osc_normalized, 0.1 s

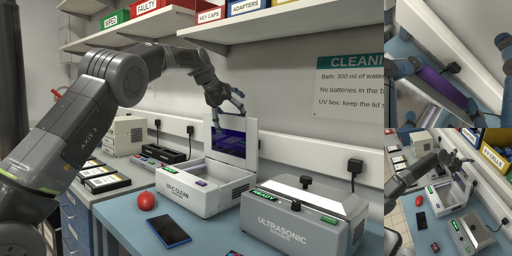R 405 645 288, 52 51 -69, 71 -71 1, 84, tips 0 -50 147, 89 0 145, -1 50 146, -92 0 145. Camera 317 -290 385, -6 98 -17, 100 7 2

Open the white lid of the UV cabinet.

[0.000, 0.000, 0.000, 0.000, 0.000, 0.000, 0.08, 0.000, 0.000, 0.000, 0.000, 0.000, 0.000, 0.000, 0.000, 0.000, 0.000, 0.000, 0.000]
